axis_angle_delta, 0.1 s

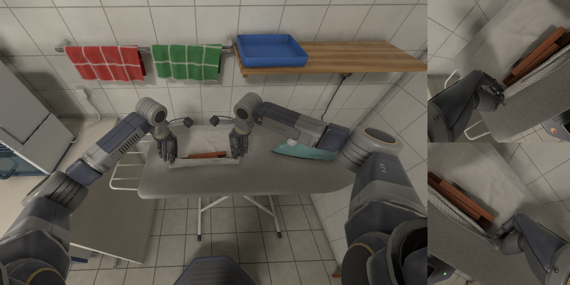R 502 -119 937, -50 -3 -87, 86 6 -50, 0, tips 14 46 121, 21 51 125, 4 52 125, -12 47 122, -28 49 110. L 501 134 936, -50 3 -86, -86 6 50, 0, tips 19 -47 121, 23 -58 127, 4 -48 122, -13 -48 122, -28 -50 109. Base. Camera 112 -5 1494, 64 -4 -77, -7 -100 0

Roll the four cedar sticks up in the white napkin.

right position: 0.5 0.0 0.0; rotation: 0.06 1.00 0.00 1.0; thumb: 0.5 2.4 -1.3; index: -0.2 -1.8 -0.9; middle: 0.1 -1.0 -0.4; ring: 0.0 0.0 0.0; little: 0.0 0.1 0.0
left position: 0.5 0.1 0.0; rotation: 0.06 1.00 0.00 0.5; thumb: 0.0 -2.4 -1.4; index: -0.4 2.3 -1.1; middle: 0.0 0.3 -0.2; ring: 0.0 0.0 0.0; little: 0.0 0.0 0.0
base: 0.0 0.0 0.0
